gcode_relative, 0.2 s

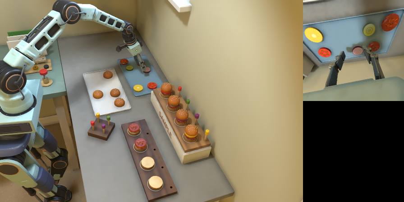R 616 410 76, 31 12 -94, -33 94 1, 67. Base. Camera 426 -918 1044, 15 71 -69, 99 -16 4

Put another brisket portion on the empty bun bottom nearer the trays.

G91 G1 X6.2 Y47.5 Z-1.6 A-0.1 B-0.7 C3.4 S67.5
